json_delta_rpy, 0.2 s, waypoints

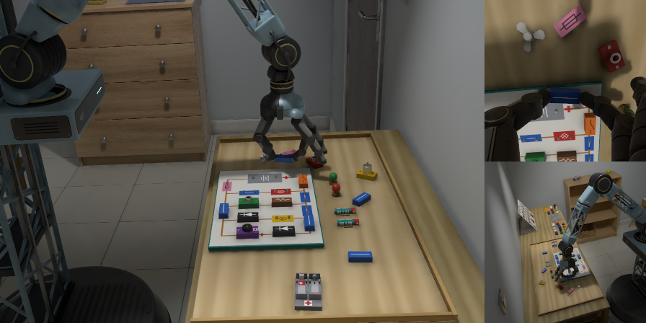R 682 -21 72, 0 0 -100, 98 -19 0, 42, tips 0 -34 176, 30 103 173, 0 32 178, -30 103 173. Base. Camera 578 -1378 708, -1 90 -43, 100 -2 -6

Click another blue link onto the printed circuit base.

{"arm": {"position": {"x": -37.3, "y": -45.7, "z": 4.9}, "rotation": {"roll": 0.0, "pitch": 0.0, "yaw": 3.5}, "grip": 0.18, "thumb": {"thumb_x": 0.0, "thumb_y": 11.9, "thumb_z": -3.0}, "index": {"index_x": 0.0, "index_y": -5.5, "index_z": 2.4}, "middle": {"middle_x": 0.0, "middle_y": -17.6, "middle_z": -4.5}, "ring": {"ring_x": 0.0, "ring_y": -5.5, "ring_z": 2.4}}}
